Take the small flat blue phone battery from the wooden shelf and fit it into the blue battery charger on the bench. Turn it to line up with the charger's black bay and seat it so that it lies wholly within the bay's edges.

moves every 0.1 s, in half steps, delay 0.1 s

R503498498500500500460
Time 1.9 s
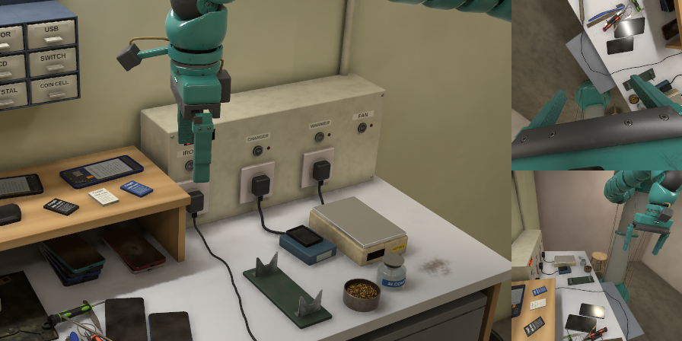C526 R484629509500600500475500597110e533563535

R500500507501502502460
R497506521501504502460
R489512540501506506500
R483516556501510509460
R475522573501516513477
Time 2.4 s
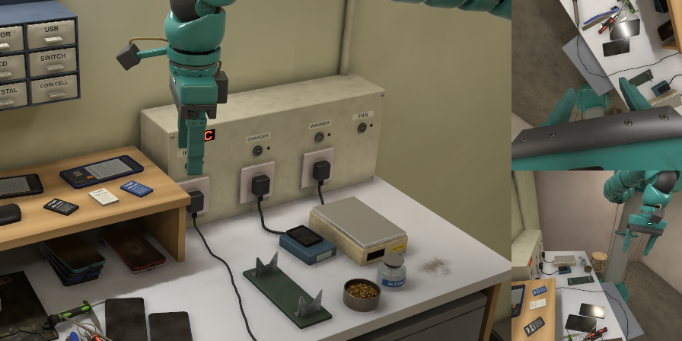C526 R482632515497600501479499598063e534563537

R471528586503520517500
R477524576503518517500
R484514550503514512500
R489508531503510508500
R490508525503508508500
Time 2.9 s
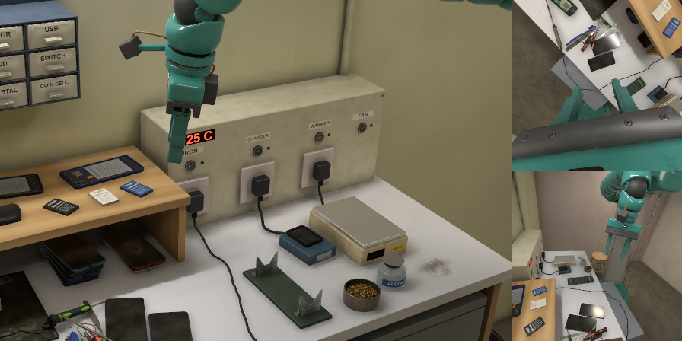C526 R475638534486599504494495600050e537566548

R492508529500508507500
R493508530500508507500
R491508534501510509500
R484514550502518515500
R478520570504524521500
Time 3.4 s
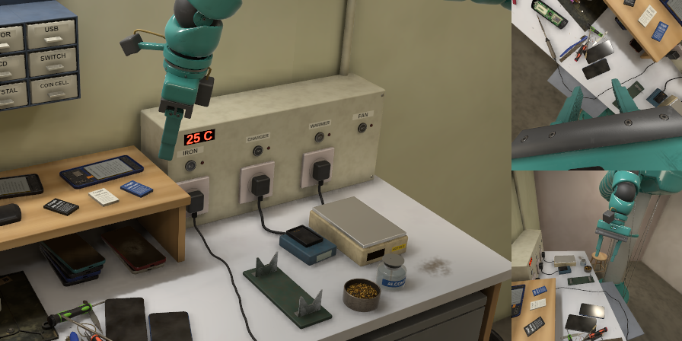C526 R472640542481598506503494600050e538567552

R474522582506526525500
R476524586505528527500
R476524586505528527500
R478526589506528529500
R476526590506528529500
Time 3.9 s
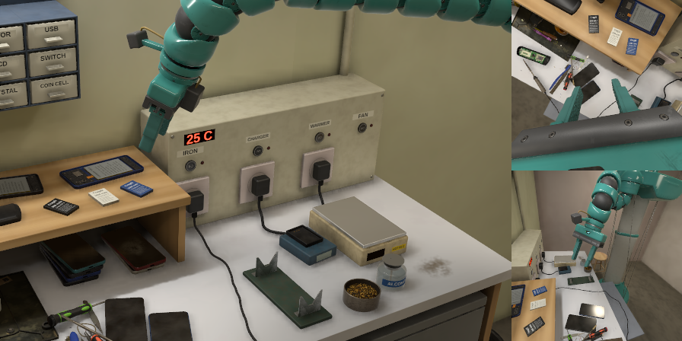C526 R464648564467593517529493595050e540577560

R476526593506526529500
R475526591507524526500
R476524586505522523500
R479522577504518518500
R482522566503516512500
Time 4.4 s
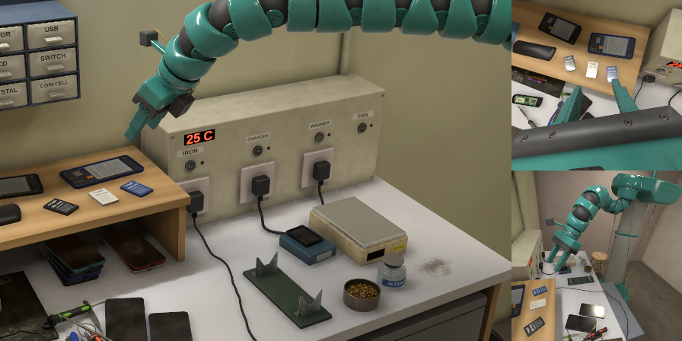C526 R456656590453583530552498585050e540588570

R485516552504512510500
R489514542501508506500
R493508530500504504500
R497506521502502503500
Re519624523
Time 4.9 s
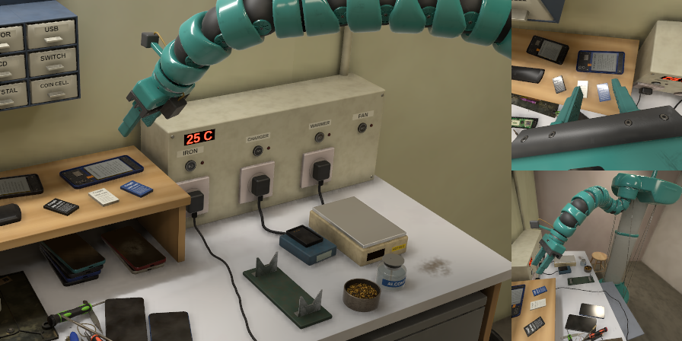C526 R452659601451580535558500582050e537589573

R503500501e506696437
Re504662431
R512478519e496612425
Re485584415
R503500501e481574413
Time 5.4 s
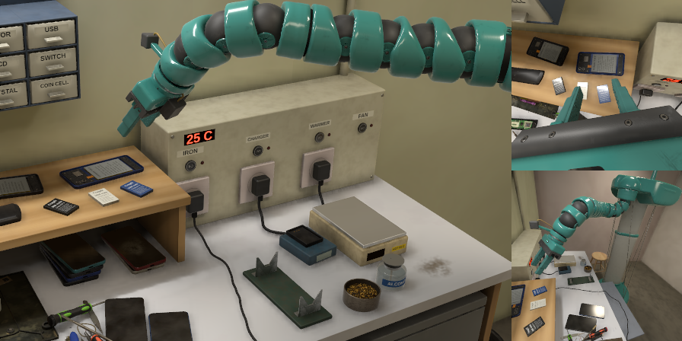C526 R452659601451580535558500582050e540604575

Re481574413
Re481574413
R503498501
hold
R503502498
R503512498e498516501
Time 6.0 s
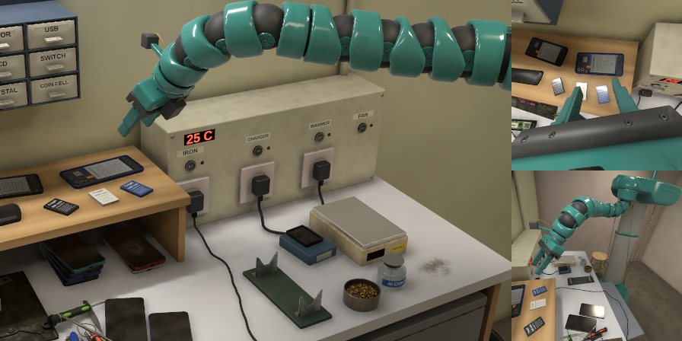C526 R452659602451580535558500581050e540604576

R503528498e499532503
R502542499e497548502
R502550499e498552501
R503556498e498554501
R503552498e498552501
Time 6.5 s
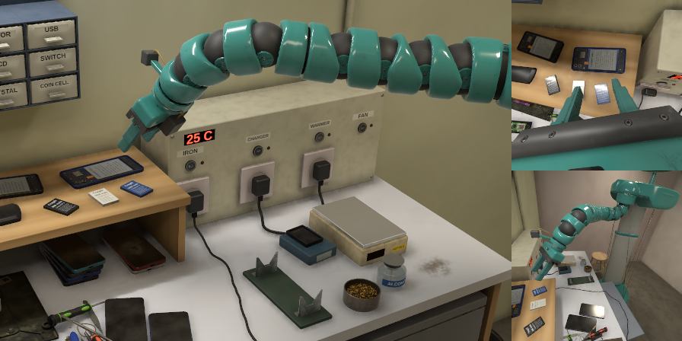C526 R452670602451580535558500581050e540616576

R502544499e498548501
R502538499e498546501
R503532498e498544501
R503518498
hold
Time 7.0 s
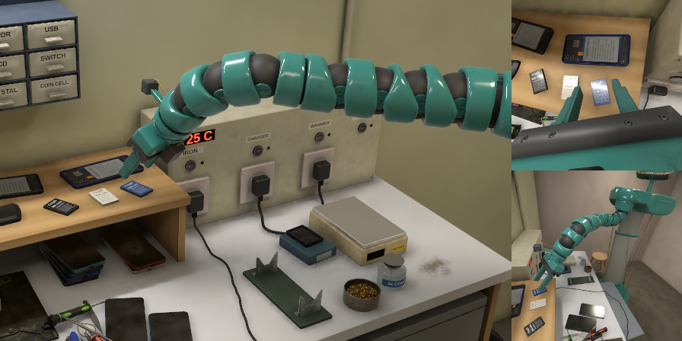C526 R452682602451580535558500581050e540626576

hold
hold
hold
R501512502498502501500
R499524503
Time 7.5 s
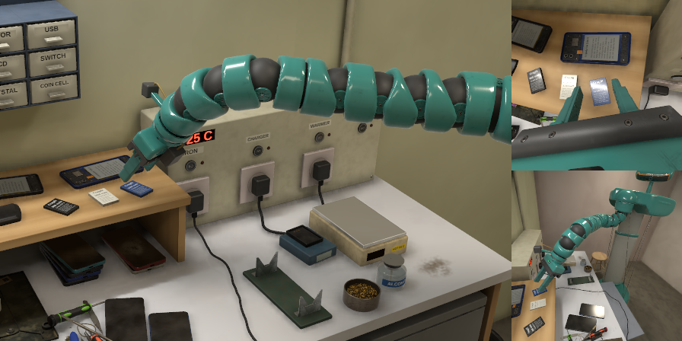C526 R452682602451580535558500581050e539627576

R501528502
R501524497
R503516498
R503510498
hold
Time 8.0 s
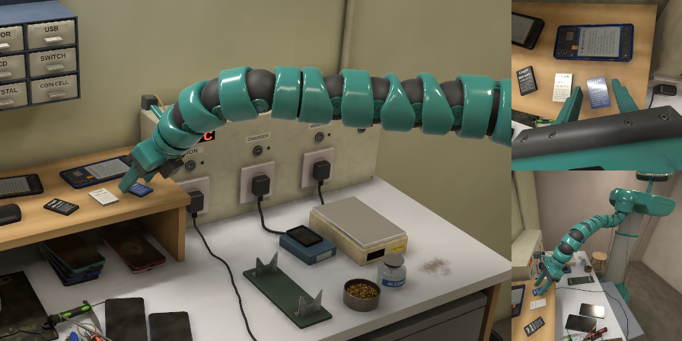C526 R452688602451580535559500581050e539629576

R502500499
R502498499500500500478
hold
hold
hold
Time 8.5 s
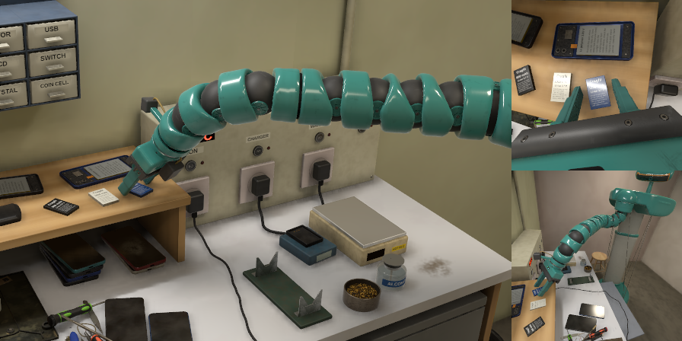C526 R452689602451580535559500581050e539630576

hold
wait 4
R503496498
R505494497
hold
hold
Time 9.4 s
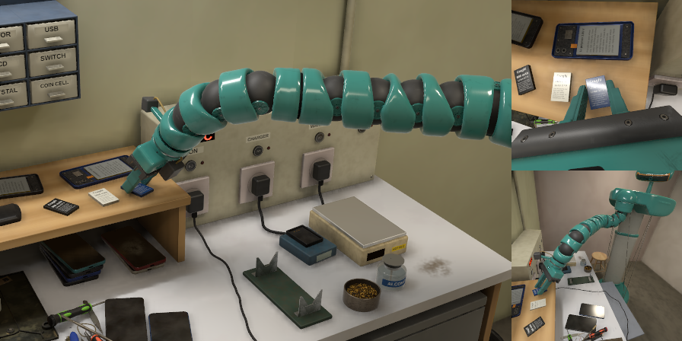C526 R452689602451580535559500581033e539630576

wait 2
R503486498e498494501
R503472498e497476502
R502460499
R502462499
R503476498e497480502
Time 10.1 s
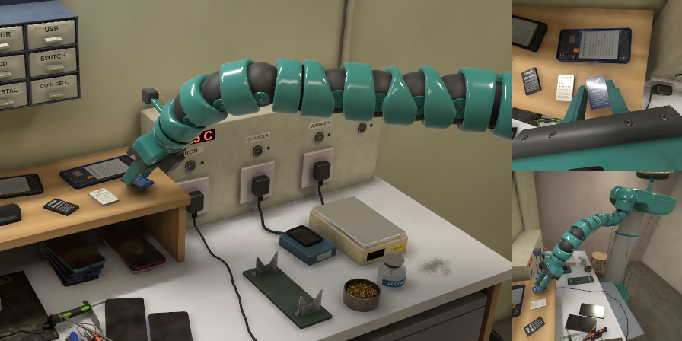C526 R452683602451580535559500581034e539625576

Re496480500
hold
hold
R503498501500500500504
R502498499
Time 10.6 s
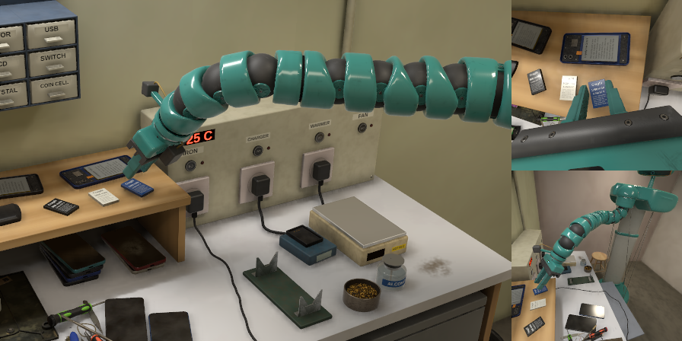C526 R452682602451580535559500581028e539622576

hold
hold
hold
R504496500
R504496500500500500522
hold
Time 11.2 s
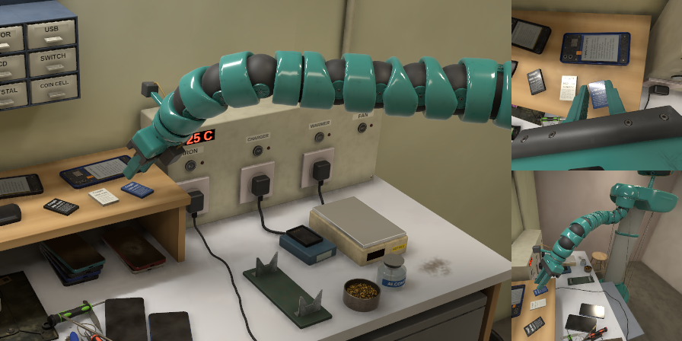C526 R452682602451580535559500581028e539622576

hold
hold
hold
R502504496
R502512496501498502500
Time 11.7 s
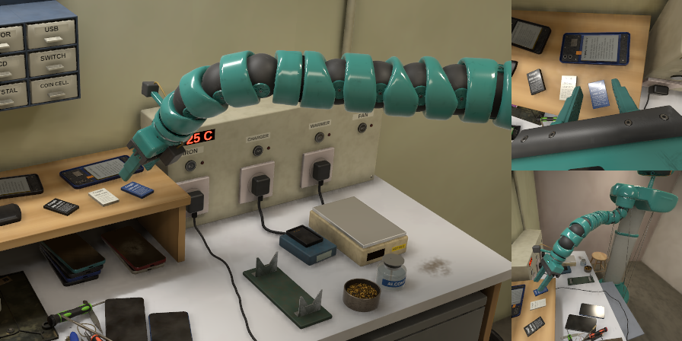C526 R452682602451580535559500581050e539623576

R504520495
R504520495501496502500
R502518496
R502514499
R503512498
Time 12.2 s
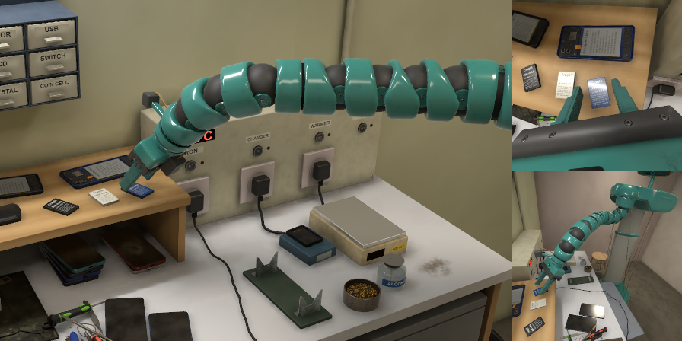C526 R452687601450580534557500582050e540625576

R503508498
hold
hold
R503498498500500500478
hold
hold
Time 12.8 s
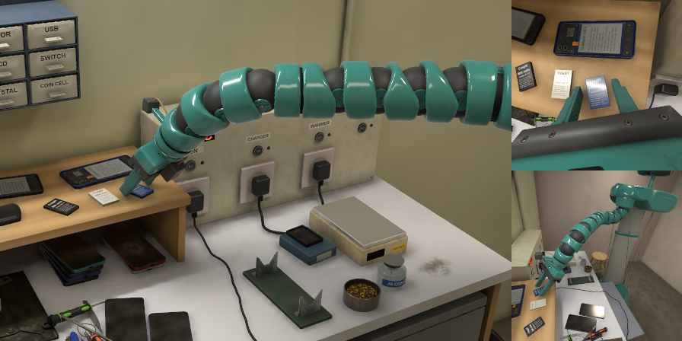C526 R452689601450580534557500582050e539626576

hold
hold
hold
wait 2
R503486498
R503472498
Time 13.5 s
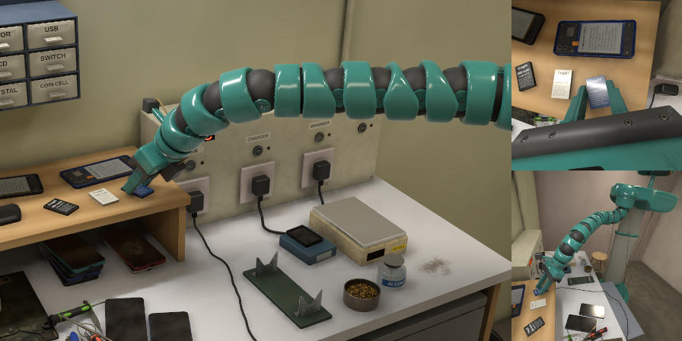C526 R452688601450580534557500582033e540626576

R502464499
R503464501
R502474499
hold
R502496499
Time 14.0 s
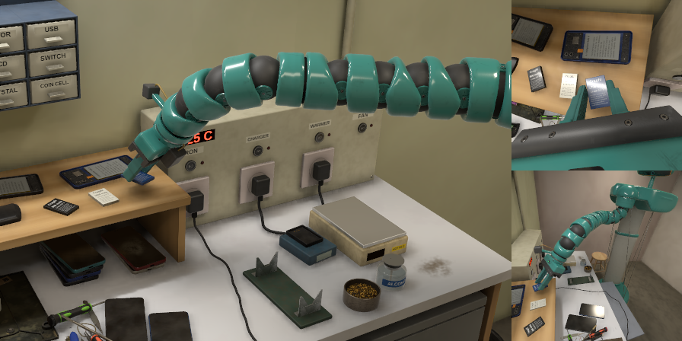C526 R452682601450580534557500582033e540623576

hold
hold
R517492501
R529488505
R528490504
R519496500
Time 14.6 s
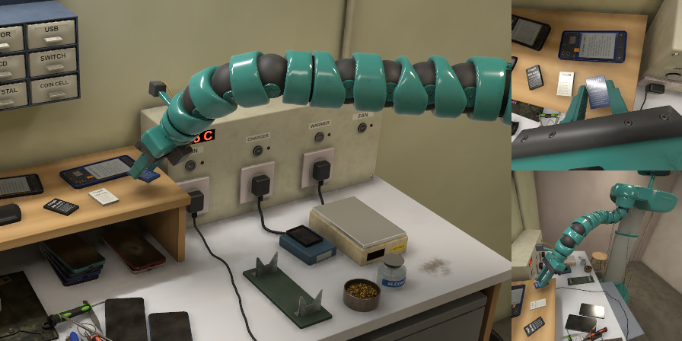C526 R456681602450580534557500582033e544622577

R513498499
R513494501
R496476490502496503500
R486466481501494506500
R497478492
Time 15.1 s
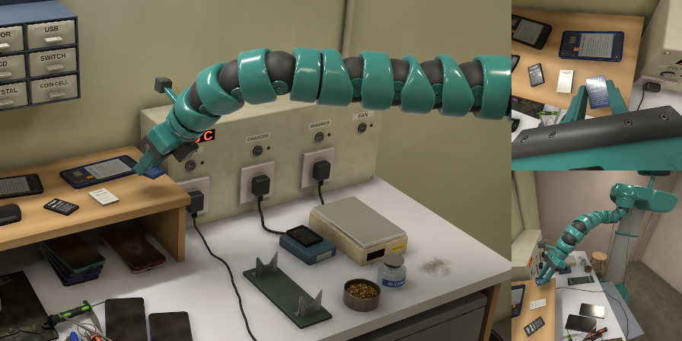C526 R457678601448579534555501583033e546622577

R526508512499502498500e493648422
R542524521499506494500e491652411
R556540526
R570552536
R566542530
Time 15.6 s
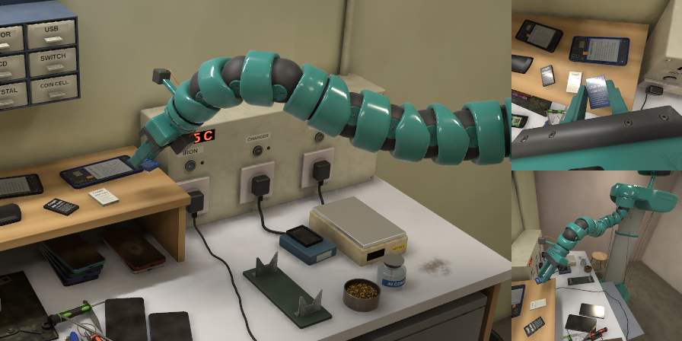C526 R457675601447578532554502584033e545634570

R549518514501506494500
R546496509503504498500e514520463
R563496510502506499500e517524447
R578502515500508500500e519528441
R592508518502510499500e519528436
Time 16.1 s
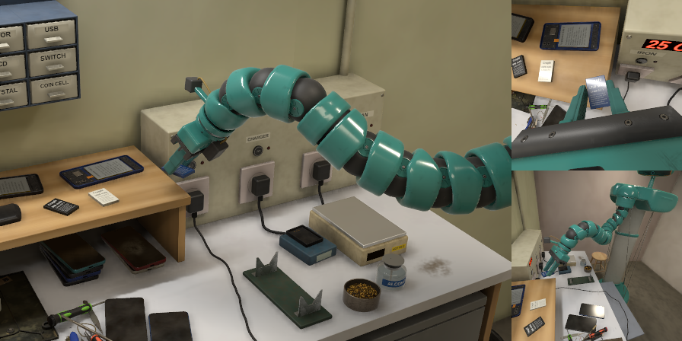C526 R473680606451580535559501581033e549645557

R598516521502512499500e521526442
R598520521502514499500
R595526521501514497500
R595526521502516499500
R599532523502516499500
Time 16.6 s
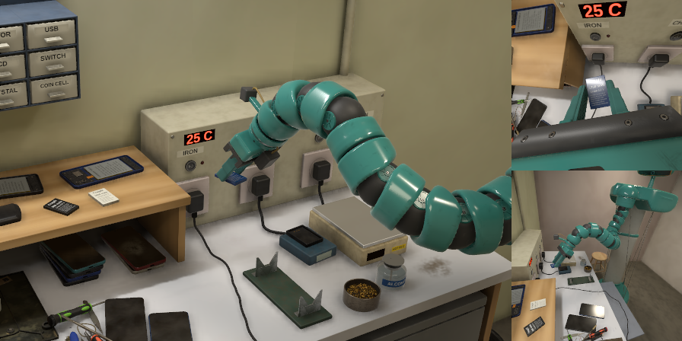C526 R500687612455580540568501573033e557653541

R599536523502516499500
R598540521502514499500e534582502
R590544519502512499500e538586507
R584542521504510500500e540564503
R572544516502508499500
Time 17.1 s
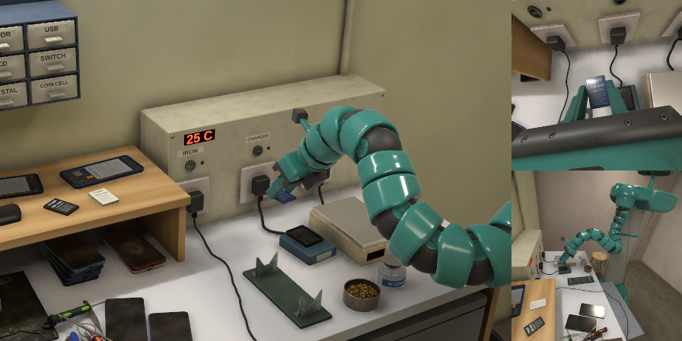C526 R522697617460580545575500566033e564664539

R555544513502506499500
R539538509
R528536504
R518528503
R510516501
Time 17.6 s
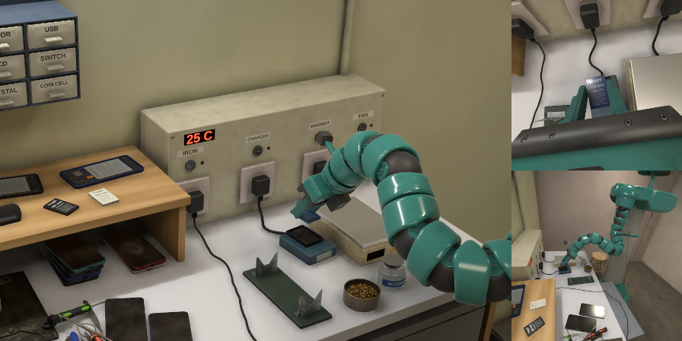C526 R534709620462580547578500563033e573674538

R504508500
hold
hold
hold
R503506501498500501500
R502518503
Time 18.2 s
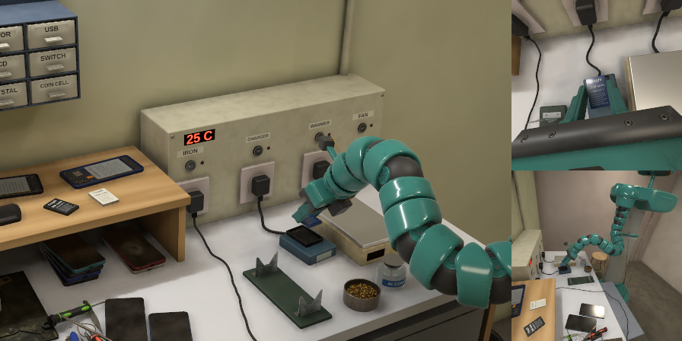C526 R534711620462580547578500563033e574675538

R502522503499498503500
R501522502499498503500
R503520501
R500516500
R500512500
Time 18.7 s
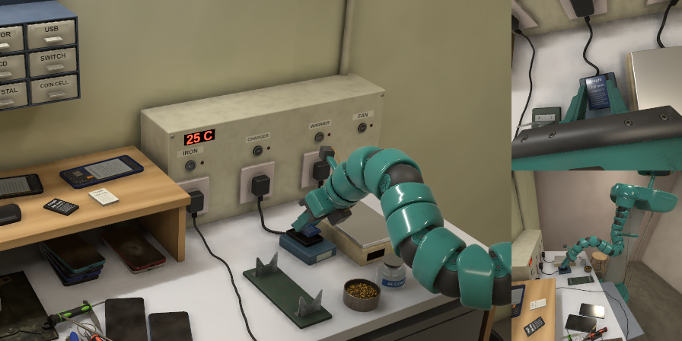C526 R534717621461580546577501564033e575677539

R502510499
R502506499
R502504499500500500513
hold
hold
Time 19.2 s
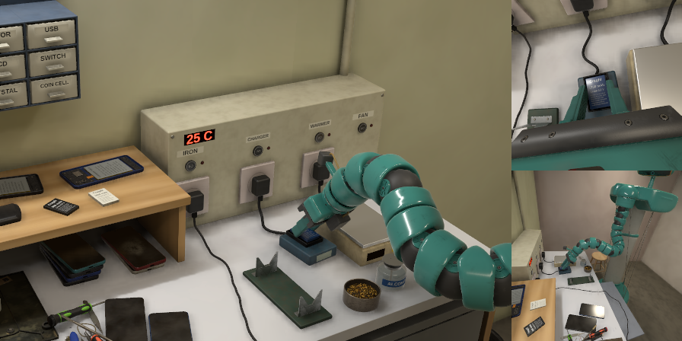C526 R534719621461580546577501564033e576679539

hold
hold
R502490499e494488501
R501482497496500498500e488482507
R502484496486500490500
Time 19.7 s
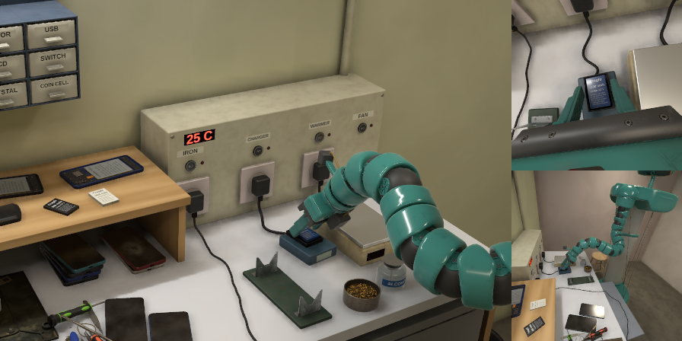C526 R534718621461580546577501564046e576678539

R503490498479500482463
R503496498475498478500
R505498497472500478500
R505500497472500478500e466466566
R504500495472500478500e468462562
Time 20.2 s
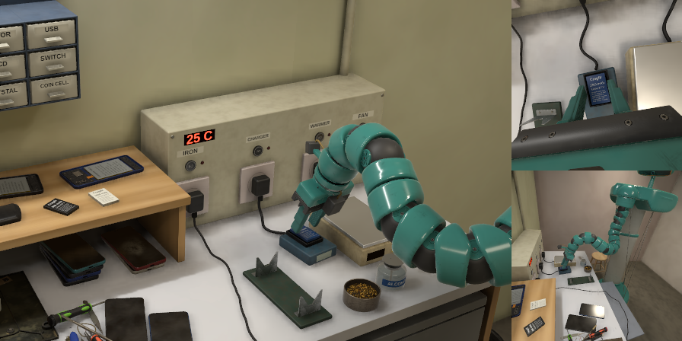C526 R535718620478594526577501563016e567671553

R502498496473498479500
R505500497472498478500
R505500497475500478500
R507504496476500480500
R504500495483500487500
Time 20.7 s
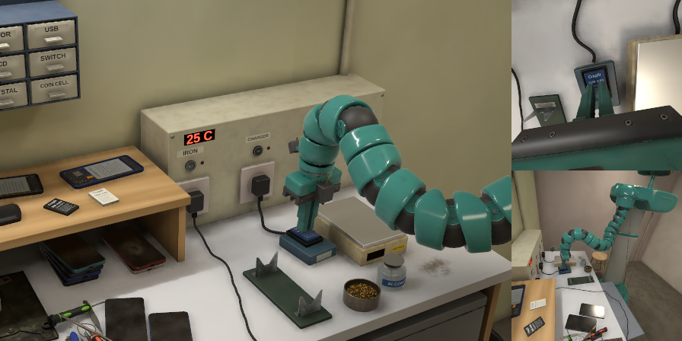C526 R535718620496600505577500564007e563665567

hold
R502498499
hold
R502498499
R502500499
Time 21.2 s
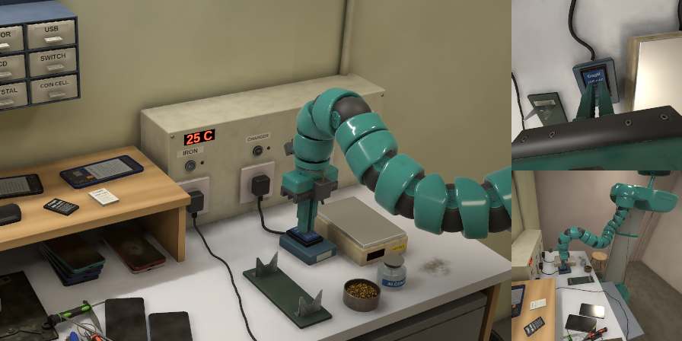C526 R535718620500600500577500563007e562661573

R502506499
R502512499
R502514499
R502514499
R503516498
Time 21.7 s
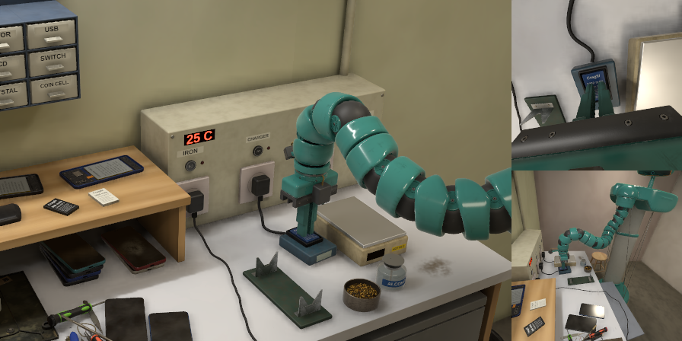C526 R535721620499600500577500564007e563663573

R503522498e507506500
R503530498
R503534498499500498500
hold
hold
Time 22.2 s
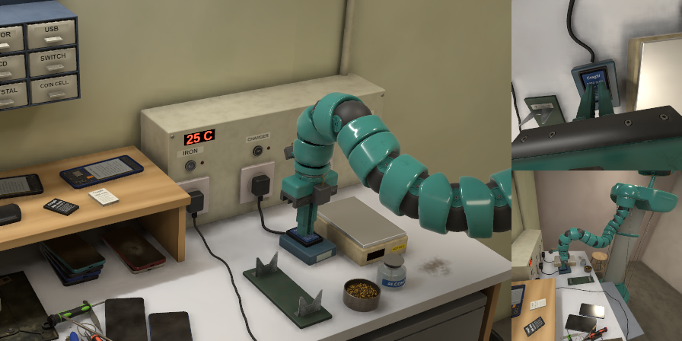C526 R535721620499600501577500564007e563662573

R502524496
R500510496
R491490494
R481468488500500500540
R472450485500500500540
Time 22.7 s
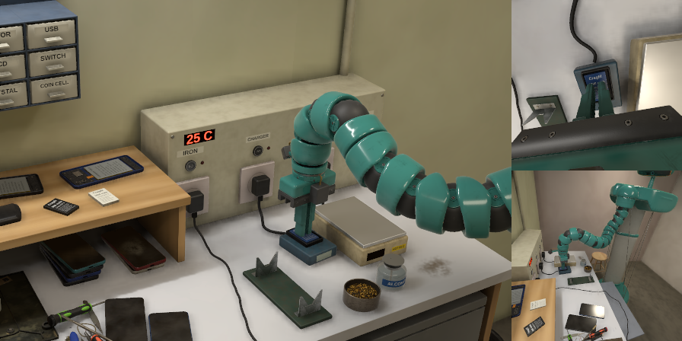C526 R533720619500600500577500564007e563662573

R462448481500500500540
R462460484500500500540e499458513
R465472486501500502540e499470513
R474482488499500503540e499484513
R482488490498500501540e499492513
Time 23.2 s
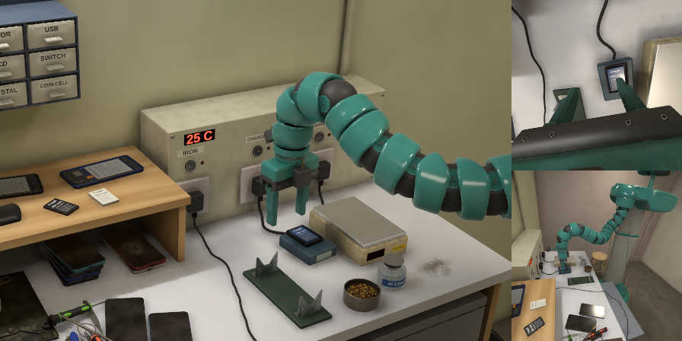C526 R523710615500600500577500564086e560652574

R491492494500500500524
hold
R502498499
hold
hold
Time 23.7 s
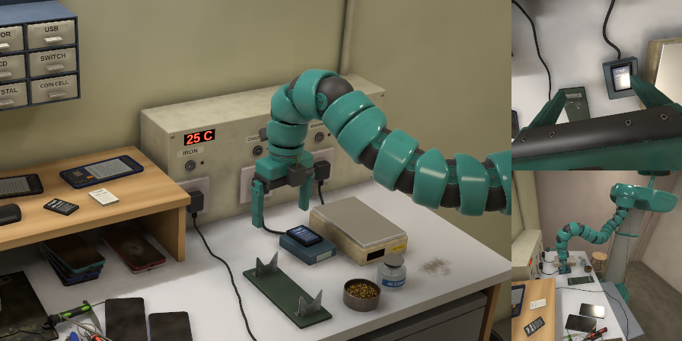C526 R522709615500600500577500564110e559651575

hold
hold
hold
hold
hold
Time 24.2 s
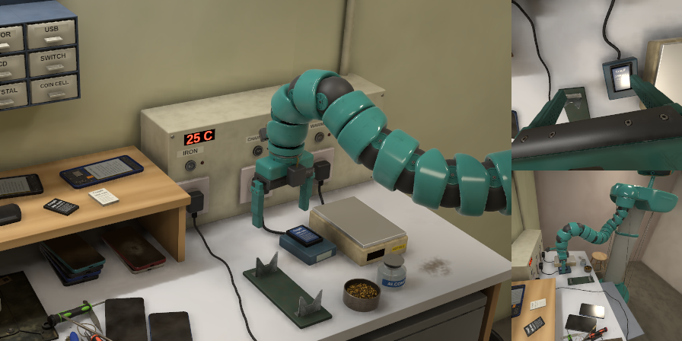C526 R522709615500600500577500564110e559652575

hold
hold
hold
hold
hold
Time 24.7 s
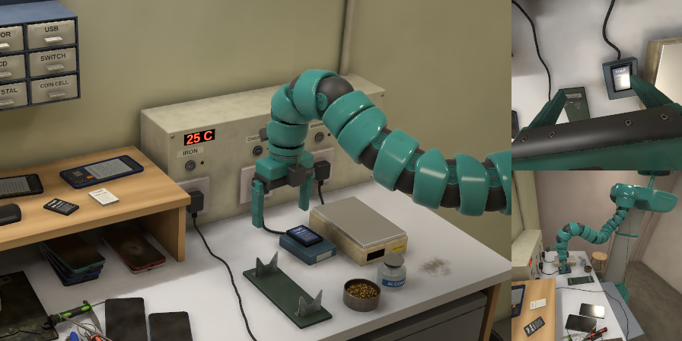C526 R522709615500600500577500564110e559652575

done
